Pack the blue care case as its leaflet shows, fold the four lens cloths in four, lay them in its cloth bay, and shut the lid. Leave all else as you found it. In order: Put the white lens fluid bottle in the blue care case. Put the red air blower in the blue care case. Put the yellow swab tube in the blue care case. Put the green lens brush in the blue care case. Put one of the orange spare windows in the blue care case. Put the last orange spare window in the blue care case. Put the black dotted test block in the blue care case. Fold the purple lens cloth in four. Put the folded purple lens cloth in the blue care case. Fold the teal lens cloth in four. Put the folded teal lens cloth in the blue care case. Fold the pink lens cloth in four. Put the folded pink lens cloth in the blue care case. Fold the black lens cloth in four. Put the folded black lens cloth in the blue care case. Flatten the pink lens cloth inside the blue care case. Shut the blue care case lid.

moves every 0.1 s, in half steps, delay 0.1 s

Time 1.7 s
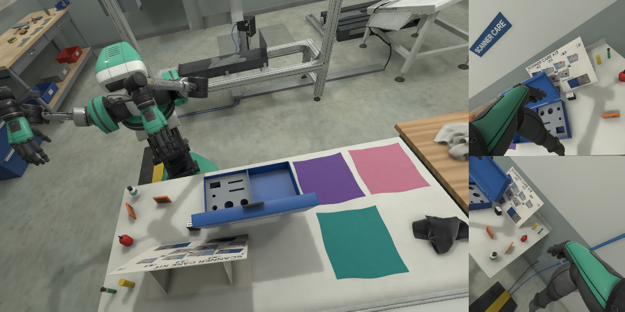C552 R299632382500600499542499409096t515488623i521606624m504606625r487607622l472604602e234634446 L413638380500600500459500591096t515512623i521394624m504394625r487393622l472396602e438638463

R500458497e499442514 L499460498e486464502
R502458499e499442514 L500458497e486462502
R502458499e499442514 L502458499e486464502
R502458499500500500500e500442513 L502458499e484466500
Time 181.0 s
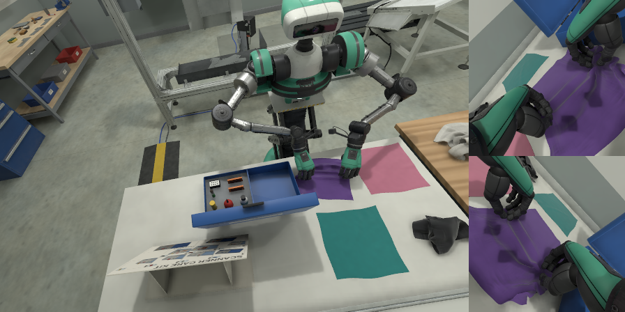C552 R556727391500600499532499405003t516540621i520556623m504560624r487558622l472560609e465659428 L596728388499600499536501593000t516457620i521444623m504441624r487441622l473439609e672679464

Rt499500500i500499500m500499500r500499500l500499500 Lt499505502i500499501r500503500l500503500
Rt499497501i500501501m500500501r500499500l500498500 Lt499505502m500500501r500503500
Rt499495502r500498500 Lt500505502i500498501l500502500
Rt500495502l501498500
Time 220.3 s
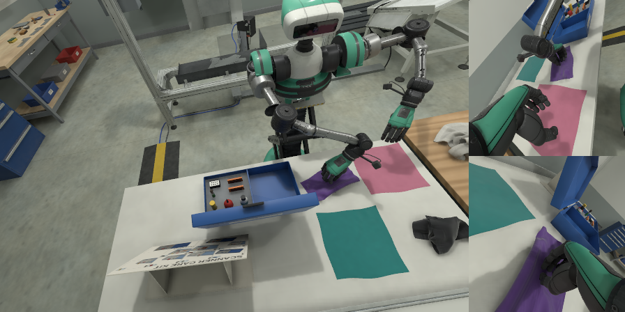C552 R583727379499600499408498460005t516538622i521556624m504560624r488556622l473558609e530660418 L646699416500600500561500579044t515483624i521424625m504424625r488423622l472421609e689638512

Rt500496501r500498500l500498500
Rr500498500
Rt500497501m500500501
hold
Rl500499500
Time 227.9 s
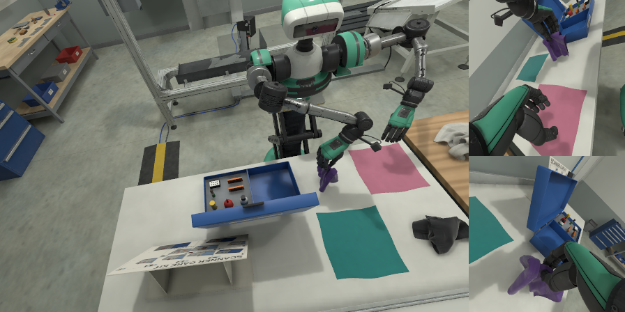C552 R570694379500600499406500466000t515542622i521556625m504556625r488552622l472554609e516626416 L646699416500600500561500579044t515483624i521424625m504424625r488423622l472421609e689638512

R451462498500508500500
R448464498500508500500e458466510
R446468499500510500500e463456516
R445474497500510500500e467456517
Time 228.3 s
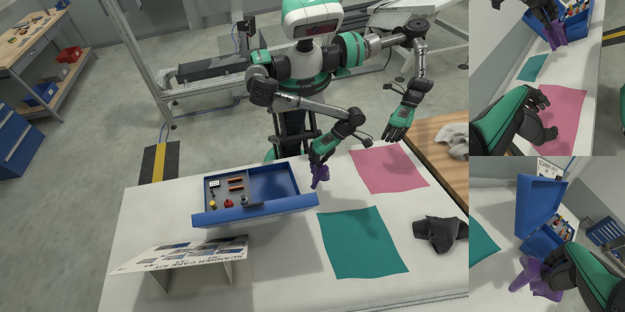C552 R560686378500600499404499472000t515542622i521556625m504556625r488552622l472554609e507619418 L646699416500600500561500579044t515483624i521424625m504424625r488423622l472421609e689638512

R444482496500510500500e466466516
R441490496501510502500e461480513
R438498495501510502500
R437502494500512500500
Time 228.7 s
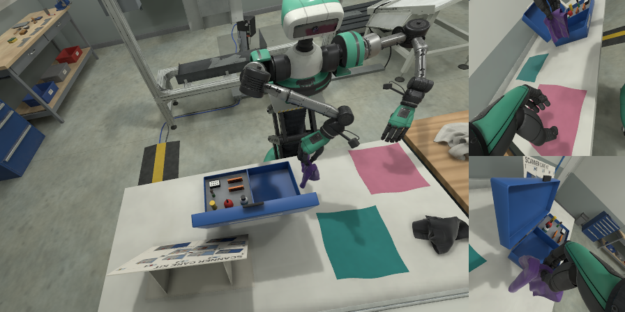C552 R548683377499600500402499479000t515542622i521556625m504556625r488552622l472554609e499614421 L646699416500600500561500579044t515483624i521424625m504424625r488423622l472421609e689638512

R438504495500512500500
R444508496500510500500
R453518498500508500500
R466528497501506502500
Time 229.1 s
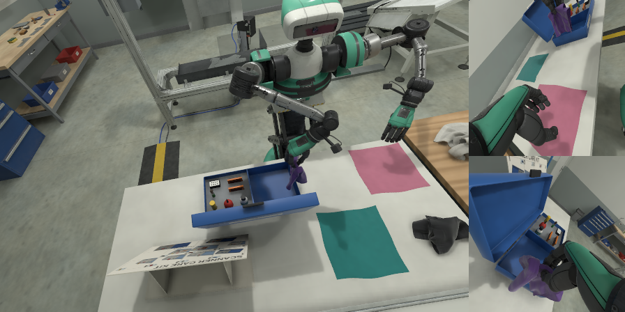C552 R536685376500600499401500486000t515542622i521556625m504556625r488552622l472554609e491615422 L646699416500600500561500579044t515483624i521424625m504424625r488423622l472421609e689638512

R479538497
R490538498
R496532501
R497522500
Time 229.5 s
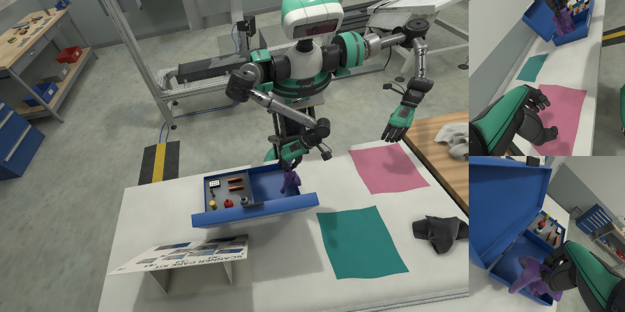C552 R532692375499600500401499488000t515542622i521556625m504556625r488552622l472554609e489618421 L646699416500600500561500579044t515483624i521424625m504424625r488423622l472421609e689638512

hold
R500502500
hold
hold
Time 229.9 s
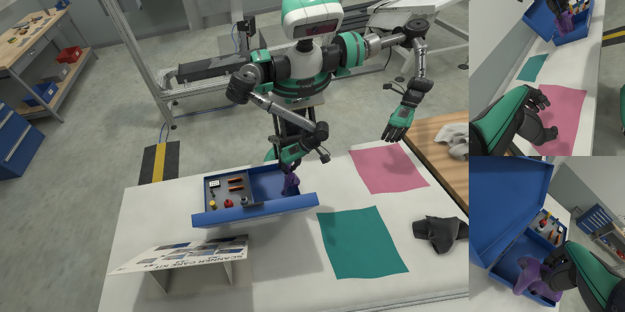C552 R532694376499600500401499488000t515542622i521556625m504556625r488552622l472554609e490619420 L646699416500600500561500579044t515483624i521424625m504424625r488423622l472421609e689638512

hold
hold
hold
hold
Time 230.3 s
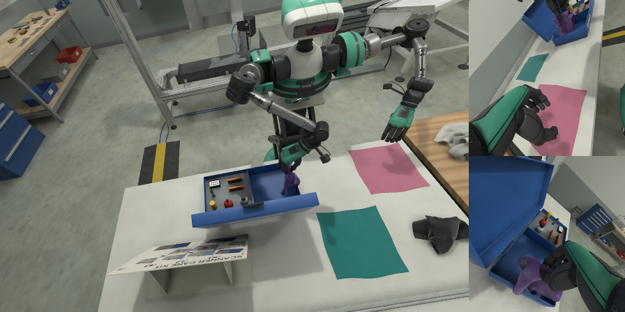C552 R532694376499600500401499488000t515542622i521556625m504556625r488552622l472554609e490619420 L646699416500600500561500579044t515483624i521424625m504424625r488423622l472421609e689638512

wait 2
R489496499
R479492500
R473492499
R473496499
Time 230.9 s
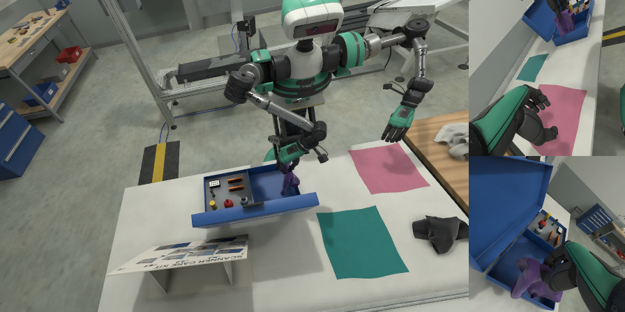C552 R529693375499600500401499488000t515542622i521556625m504556625r488552622l472554609e487618421 L646699416500600500561500579044t515483624i521424625m504424625r488423622l472421609e689638512

R477506498
R483516499
R492524499 L500500500
R500526500
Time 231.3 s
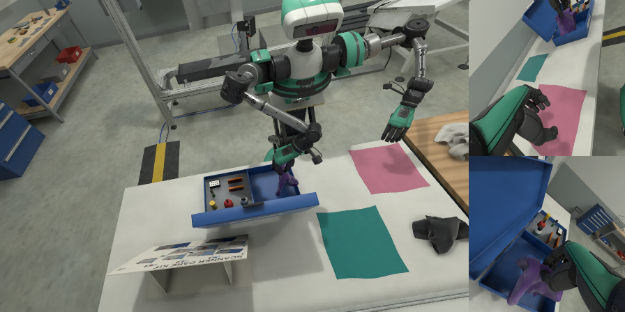C552 R525696375499600500401499488000t515542622i521556625m504556625r488552622l472554609e484619422 L646699416500600500561500579044t515483624i521424625m504424625r488423622l472421609e689638512

R510524502e515504493
R518520503
R527514503
R530512504
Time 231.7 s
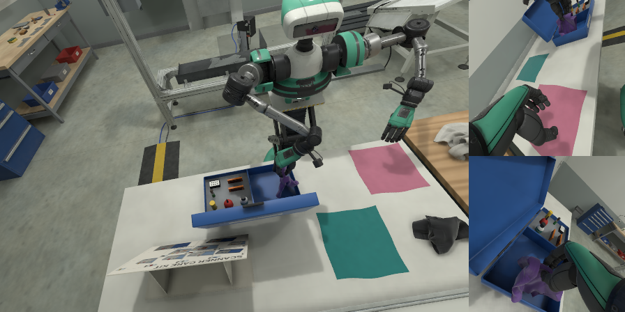C552 R528700375499600500401499488000t515542622i521556625m504556625r488552622l472554609e488621420 L646699416500600500561500579044t515483624i521424625m504424625r488423622l472421609e689638512

R528508502499500498500
R521510503
R506516500
R492520499
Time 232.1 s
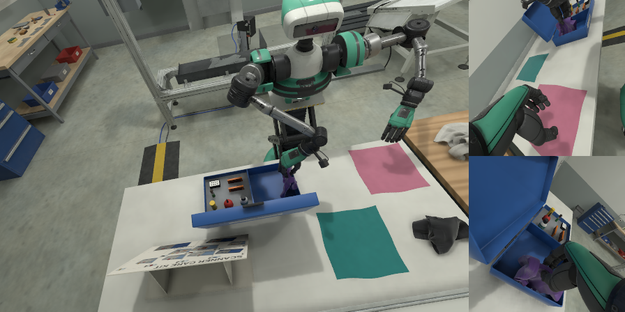C552 R532703376500600500401500488000t515542622i521556625m504556625r488552622l472554609e491622419 L646699416500600500561500579044t515483624i521424625m504424625r488423622l472421609e689638512

R477518498
R472514498
R469510498
R468510496
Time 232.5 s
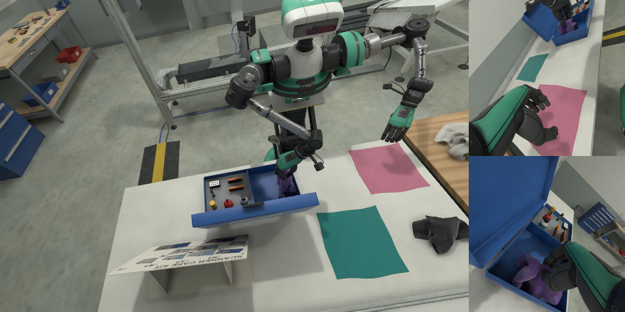C552 R527706375500600500401500488000t515542622i521556625m504556625r488552622l472554609e487623419 L646699416500600500561500579044t515483624i521424625m504424625r488423622l472421609e689638512

R470510496
R470512496
R470514496
R469514498
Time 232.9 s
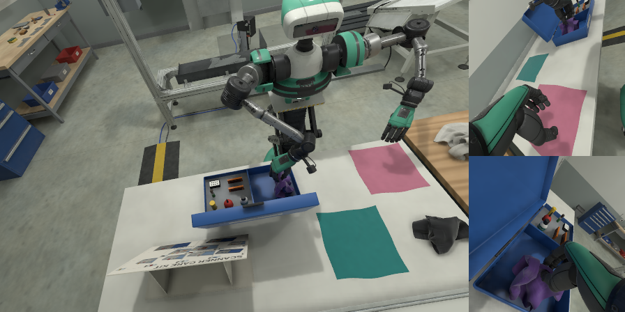C552 R521708374500600500401500488000t515542622i521556625m504556625r488552622l472554609e483624420 L646699416500600500561500579044t515483624i521424625m504424625r488423622l472421609e689638512

R472516498
R473518497
R475518498
R475518498
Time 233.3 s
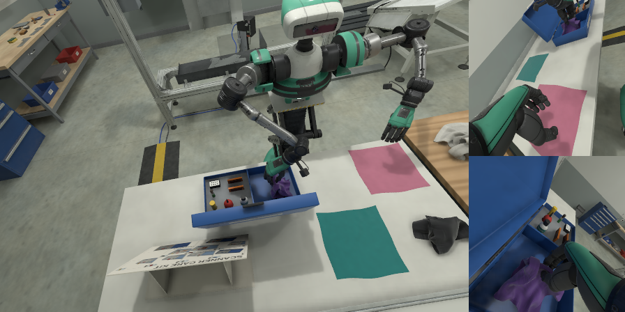C552 R516712374500600500401500488000t515542622i521556625m504556625r488552622l472554609e480626421 L646699416500600500561500579044t515483624i521424625m504424625r488423622l472421609e689638512

R475518498e479524503
R473520497
R472520498
R473518497
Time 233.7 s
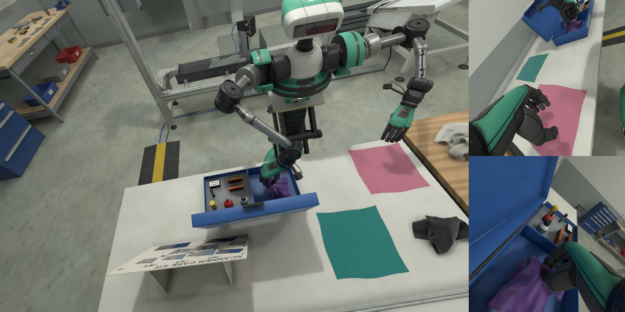C552 R510716373500600500401500488000t515542622i521556625m504556625r488552622l472554609e476630422 L646699416500600500561500579044t515483624i521424625m504424625r488423622l472421609e689638512

R475518498e484516506
R475518498e477528507
R477516498501500502500
R480512499
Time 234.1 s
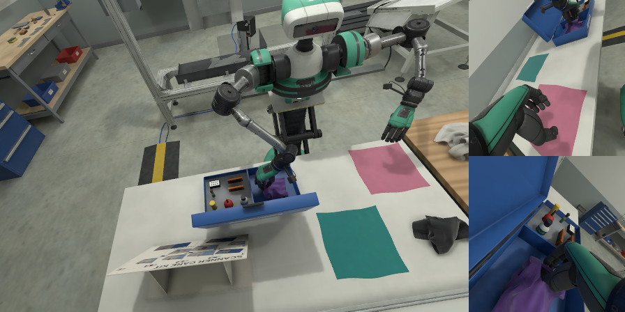C552 R505720373500600500401500488000t515542622i521556625m504556625r488552622l472554609e472634423 L646699416500600500561500579044t515483624i521424625m504424625r488423622l472421609e689638512

R489506499
hold
hold
R503504500
R504508499
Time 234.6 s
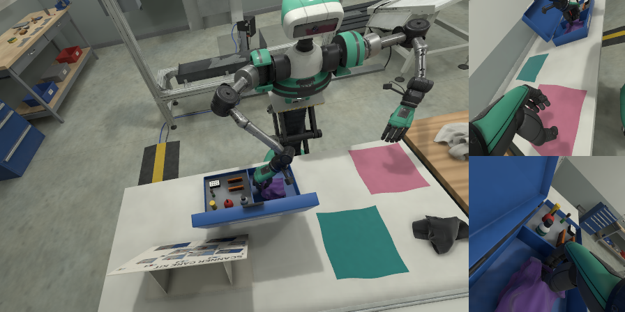C552 R504721372500600500401500488000t515542622i521556625m504556625r488552622l472554609e471634423 L646699416500600500561500579044t515483624i521424625m504424625r488423622l472421609e689638512

R506512500
R504510502
hold
R500500500
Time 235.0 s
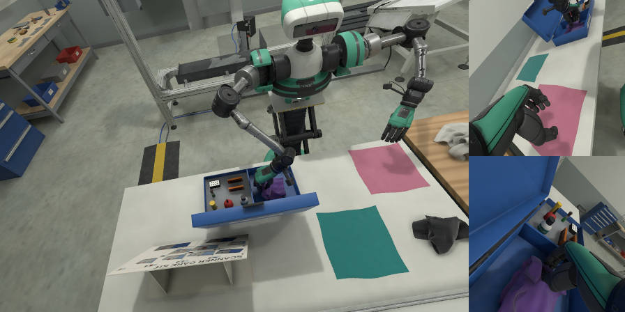C552 R505723372500600500401500488000t515542622i521556625m504556625r488552622l472554609e472635423 L646699416500600500561500579044t515483624i521424625m504424625r488423622l472421609e689638512

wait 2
R501500502t501505498i500495498m500499499r500501500l500502500
R504500502t500495501i500504500m500506501r499509500l499508501
R505498503t500484502i500513501m500513501r500516500l500516500
R507498505t500480502i500516501m500514501r500518500
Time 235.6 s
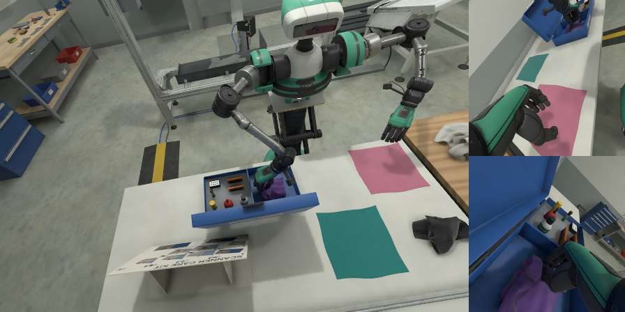C552 R506723373499600500401500488010t515536623i521561625m504562625r487561622l471563610e473635423 L646699416500600500561500579044t515483624i521424625m504424625r488423622l472421609e689638512

R507498505m500510500
R505498503l501507500
R507496502
R507496502
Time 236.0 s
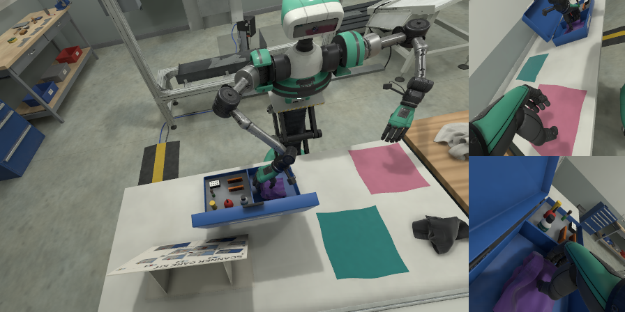C552 R507723374499600500401499488036t515522624i521572626m504572625r488573622l473574610e473635422 L646699416500600500561500579044t515483624i521424625m504424625r488423622l472421609e689638512

R507498502
R505498503
R505494506
R504488507
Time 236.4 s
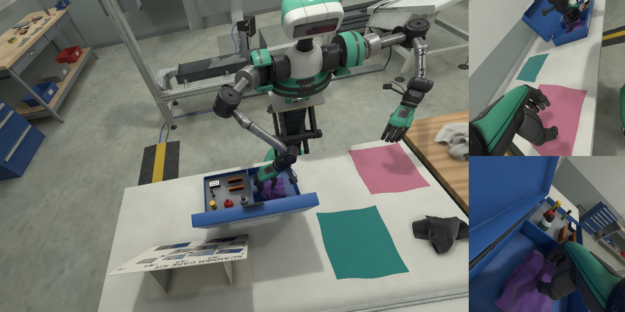C552 R508722374499600500401499488036t515521624i521572626m504572625r488573622l473575610e473635422 L646699416500600500561500579044t515483624i521424625m504424625r488423622l472421609e689638512

R502482506
R500478503
R500470500
R500462500
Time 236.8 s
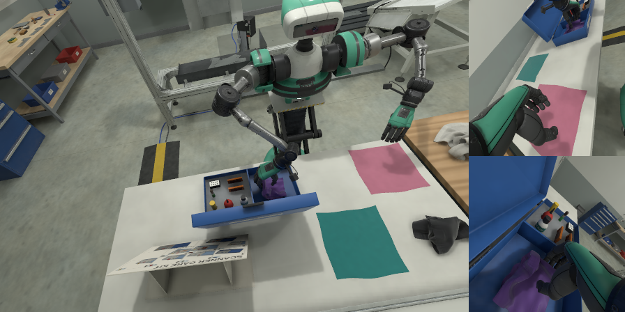C552 R508717375499600500401500488036t515521624i521572626m504572625r488573622l473575610e472633423 L646699416500600500561500579044t515483624i521424625m504424625r488423622l472421609e689638512

R500456500
R498454501
R501454502
R501458502
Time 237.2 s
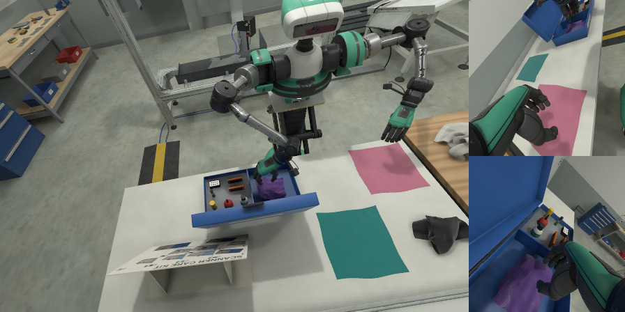C552 R508708375499600500401499488036t515521624i521572626m504572625r488573622l473575610e471629425 L646699416500600500561500579044t515483624i521424625m504424625r488423622l472421609e689638512

R500466500
R500474500
R500484500
hold
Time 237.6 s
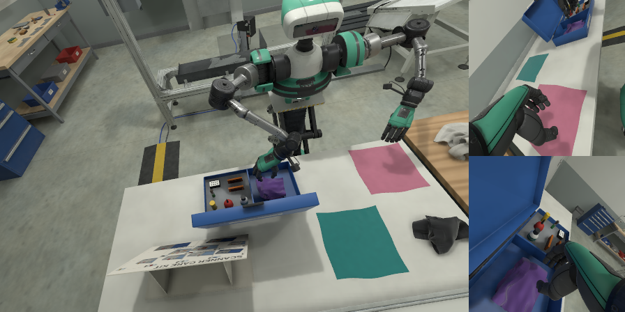C552 R508703375499600500401499488036t515521624i521572626m504572625r488573622l473575610e470627426 L646699416500600500561500579044t515483624i521424625m504424625r488423622l472421609e689638512

hold
hold
R501500502500492500500t500506500i500494500m500494500r500494500l500496500
R501502502498484501500t500511500i500489500m500489500r500489500l500490500
R500502503498478501500t500504500i500498500m500499500r500494500l500493500
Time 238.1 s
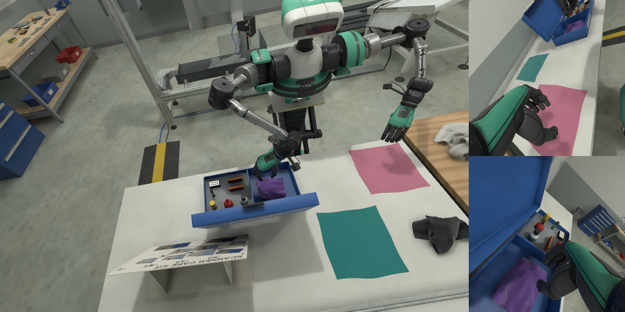C552 R508703375499600500402499483025t515526624i521567626m504567625r487567622l473570610e469627427 L646699416500600500561500579044t515483624i521424625m504424625r488423622l472421609e689638512

R500502506498472501500i500498500m500499500l500499500
R500502506500468500500t500503500i500496500m500496500r500497500l500497500
R500504506500464500500t500504499i500495499m500497499r500497500
R500504506498464501500t500501500i500497500m500498500l500498500
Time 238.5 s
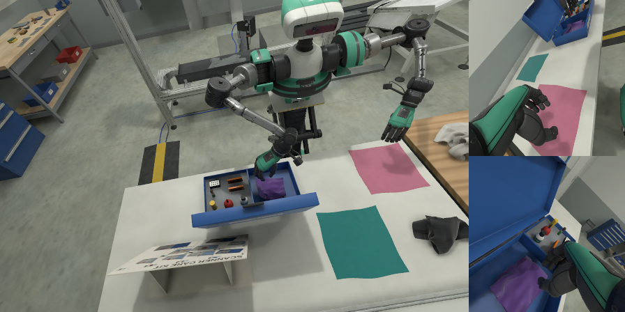C552 R508704376499600499408499462017t515530624i521562625m504563625r487563622l473565610e465627429 L646699416500600500561500579044t515483624i521424625m504424625r488423622l472421609e689638512

R501502507498464501500t500501500i500499500m500499500l500499500
R501502507498464501500t500505499i500497499m500498500
R501504507500464503500t500501500i500499500e470518520
R500504506500464503500t500501500i500499500
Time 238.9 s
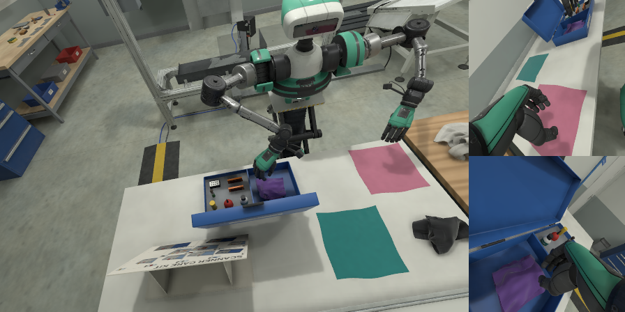C552 R509704377498600498421497439013t515533624i521560625m504562625r488562622l472564610e460628434 L646699416500600500561500579044t515483624i521424625m504424625r488423622l472421609e689638512

R500506506498464501500t500505498i500497499m500498499e465520527
R500504506498464501500t499500500i499500500m501500500e467522529
R501504507500464500500t500499501i500502501m500500501
R500502506500464500500i500503501
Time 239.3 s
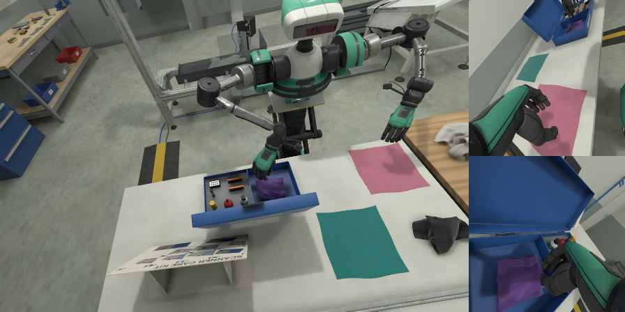C552 R509705378498600497439496421012t515533624i521560625m504561625r488562622l472564610e453632439 L646699416500600500561500579044t515483624i521424625m504424625r488423622l472421609e689639512

R500502506498464501500t500499501e468522533
R498506507498464501500
R498506507498464501500
R500506506498464501500
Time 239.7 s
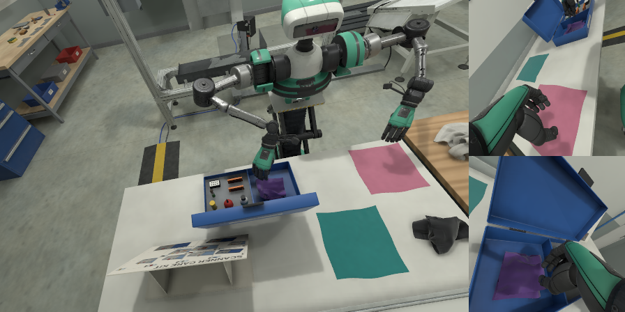C552 R508706380498600495461495408014t515532625i521561626m504561626r488562622l472564610e447636446 L646699416500600500561500579044t515483624i521424625m504424625r488423622l472421609e689638512

R501504504498462501500
R500508503498462501500
R500514503500464500500
R498518501500466500500e483528533
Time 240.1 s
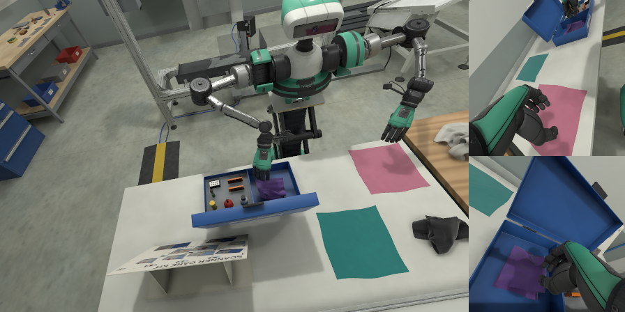C552 R509708380498600494487494401014t515532625i521561626m504561626r488562622l472564610e442640453 L646699416500600500561500579044t515483624i521424625m504424625r488423622l472421609e689638512

R498520501499466498500
R498522501499468498500
R500522500497472500500
R500532500498482501500
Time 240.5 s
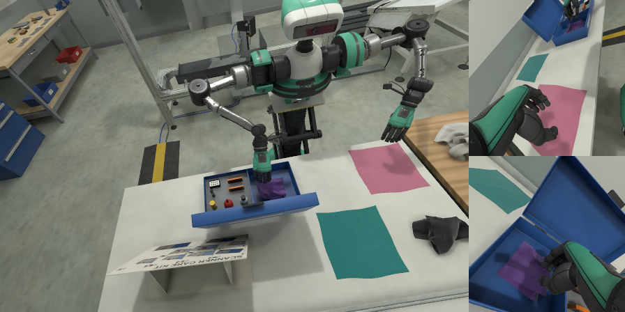C552 R509712380500600493509493401014t515532625i521561626m504561626r488562622l472564610e440644458 L646699416500600500561500579044t515483624i521424625m504424625r488423622l472421609e689638512

R497542500
R499544498
R500540500
R500530500
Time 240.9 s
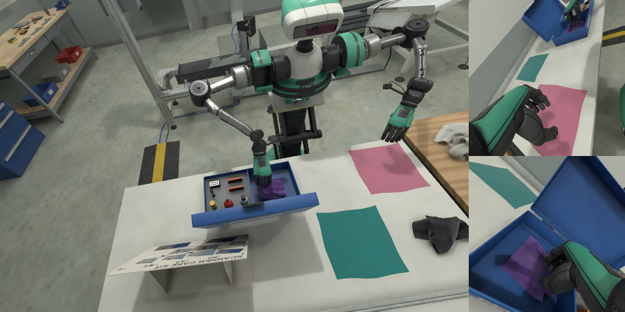C552 R509720380500600493512493401014t515532625i521561626m504561626r488562622l472564610e441645456 L646699416500600500561500579044t515483624i521424625m504424625r488423622l472421609e689638512

R498520501
R500508500
hold
R500500500
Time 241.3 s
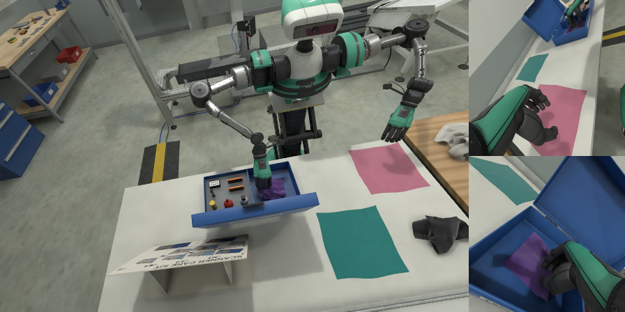C552 R509723380500600493512493401014t515532625i521561626m504561626r488562622l472564610e441646456 L646699416500600500561500579044t515483624i521424625m504424625r488423622l472421609e689638512

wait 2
R501502502
hold
R500504500
hold
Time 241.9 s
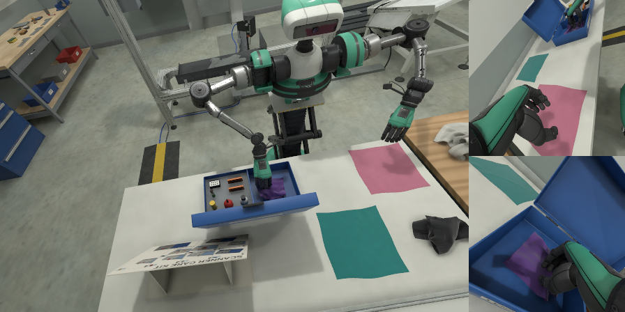C552 R509724380500600493512493401014t515532625i521561626m504561626r488562622l472564610e441646455 L646699416500600500561500579044t515483624i521424625m504424625r488423622l472421609e689638512

hold
hold
R500498497t500498500i500502500m500502500r500502500l500502500
R500498494t500492500i500507500m500508500r500507500l500507500
R502498493t500487500i500513500m500513500r500509500l500512500
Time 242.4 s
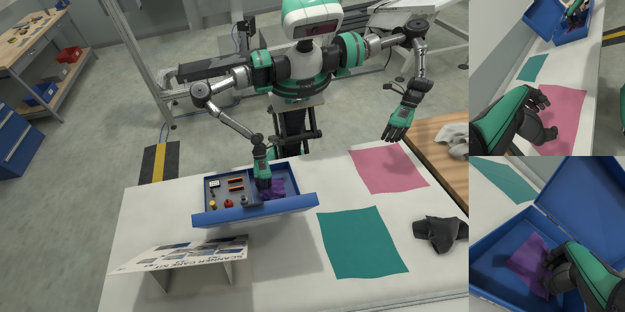C552 R509724380500600493512493401019t515530625i521564626m504564626r487565622l472567610e441646455 L646699416500600500561500579044t515483624i521424625m504424625r488423622l472421609e689638512

R500500494t500484500i500516500m500516500r500515500l500515500
R500500494t500483500i500517500m500515500r500512500l500517499
R499500493t500482500i500517500m500517500r500516500l500516498
R501498492t500485500i500514500m500514500r500515500l500512498
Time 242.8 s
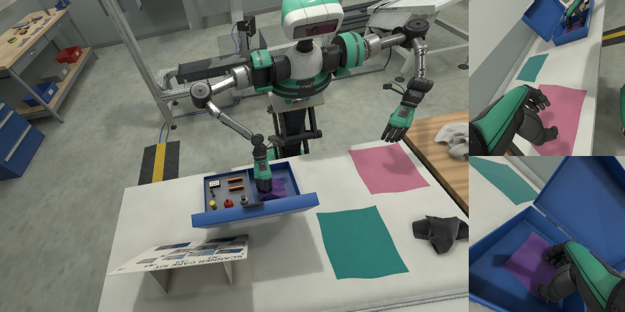C552 R509724378500600493512493401061t515509625i521585626m504584626r487581622l472588609e442646454 L646699416500600500561500579044t515483624i521424625m504424625r488423622l472421609e689638512

R502498493r500512500
R500498494m500504499l500503499
R500500494
R499500493
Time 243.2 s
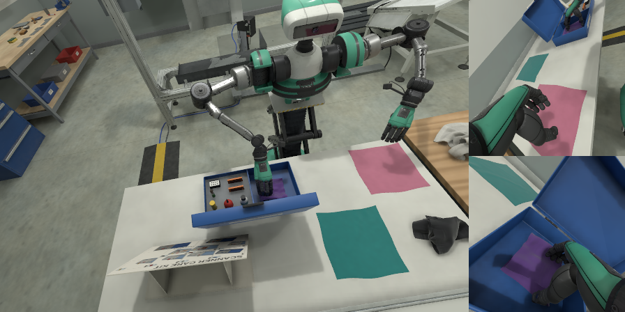C552 R509724377500600493512493401078t515500625i521593626m504593625r487593622l472595607e442645453 L646699416500600500561500579044t515483624i521424625m504424625r488423622l472421609e689638512

R501500492
R502498493
R500498494
R500498494
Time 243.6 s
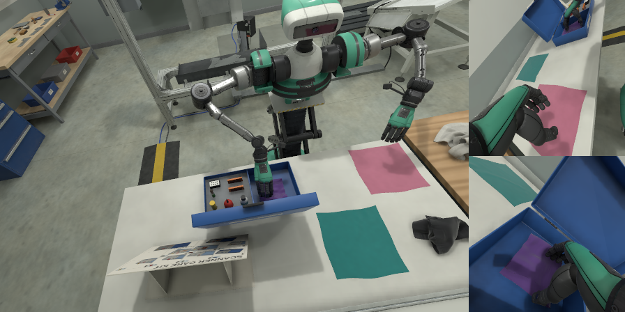C552 R509724375500600493512493401079t515500625i521593626m504593625r487593622l472595607e443645452 L646699416500600500561500579044t515483624i521424625m504424625r488423622l472421609e689638512

R500498494
R502498493
R501500492
R501500492
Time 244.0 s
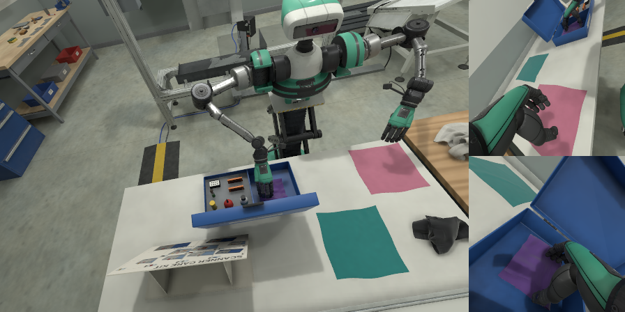C552 R509724374500600493512493401079t515500625i521593626m504593625r487593622l472595607e443645451 L646699416500600500561500579044t515483624i521424625m504424625r488423622l472421609e689638512

R500500494
R500498494
R500498494
hold
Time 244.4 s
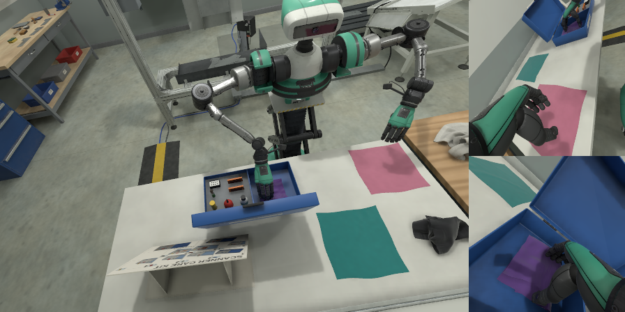C552 R509723373500600493512493401079t515500625i521593626m504593625r487593622l472595607e444645450 L646699416500600500561500579044t515483624i521424625m504424625r488423622l472421609e689638512

hold
hold
R500488500t500504500i500496500m500494501r500496500l500495502
R500474500t500509500i500490500m500488501r500490500l501490502
R500460503502498499500t500510500i500489500m500488500r500489500l501489502
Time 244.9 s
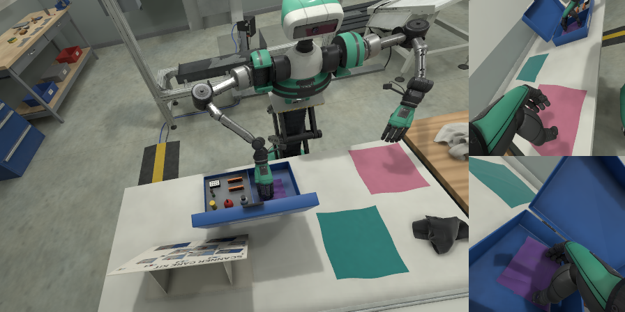C552 R510721372500600493512493401069t515504625i521589626m504587626r487589622l472590609e444644450 L646699416500600500561500579044t515483624i521424625m504424625r488423622l472421609e689638512

R498452507503496500500t500510500i500490500m500495500r500490499l500494500
R496450511506494500500t500508500i500496500m500495500r500495500l500496500
R495450515506494500500t500502500i500497500m500497500
R493452517507492502500t500502500r500499500l500498500
